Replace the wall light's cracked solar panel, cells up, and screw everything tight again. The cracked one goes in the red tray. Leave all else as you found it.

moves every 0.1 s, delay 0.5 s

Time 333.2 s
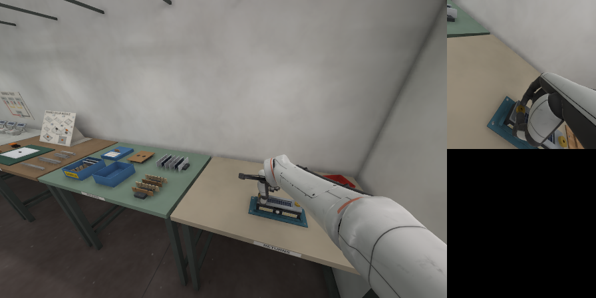C526 R544625381502600504533496594008t524545654i526585656m509564589r486560580l469559572e542537246

R499500500500545499500
R499500500499547499500
R499500500498549500500
R499500500498549500500t502506498i501494498r499501499
R499501500498548500500i501495498
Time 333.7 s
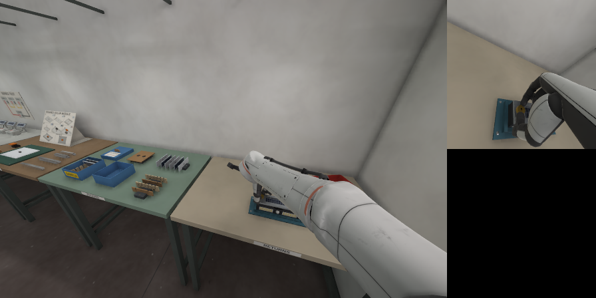C526 R544625380503600503577495564008t524545654i526585656m509564589r486560580l469559572e540537258

R499501500498535500500t501503499i500498499
Rt500499500i500501500r501499500
R501501499499488500500t500498500
R502501499499466500500t500497500i500501500
R501500498500454500500t500497500i500502499
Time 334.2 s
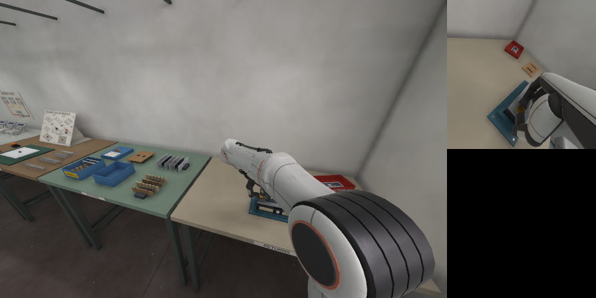C526 R543625380504600500596496472007t524545654i526584656m509564589r486560579l469559572e533544287

R501499499500451500500t500496500i500504499
R501498499501452500500t500496501i499506500m500498507r500497504l501497503
R501498499501453501500t500499501m500497510r499498508l501497508
R501498499501455501500m500498511l500498506
R501498499502458501500t500502500m500500509r499499504l500499504
